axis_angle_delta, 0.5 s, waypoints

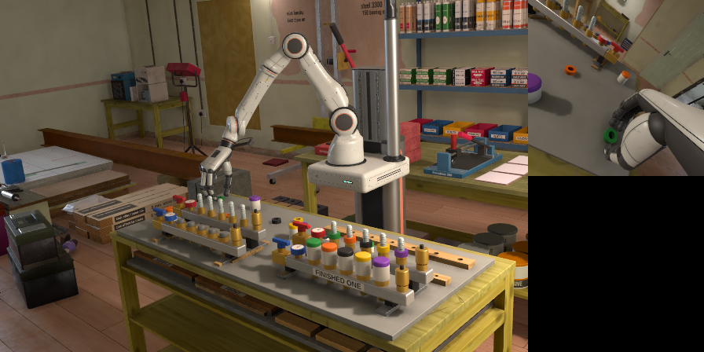R 475 -335 43, 0 1 -100, 100 -8 0, 39, tips 21 36 176, 34 96 178, 9 96 178, -14 57 93, -30 55 85. Base. Camera 1916 1473 742, -66 -70 -27, -71 70 -8

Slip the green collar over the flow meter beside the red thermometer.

position: 0.0 0.0 -0.5; rotation: -0.75 -0.65 -0.14 0.1; gripper: 2.7; thumb: 0.0 0.6 0.0; index: 0.0 -0.6 0.0; middle: 0.0 -0.7 0.0; ring: 0.0 0.0 0.0; little: 0.0 0.0 0.0
base: 0.0 0.0 0.0
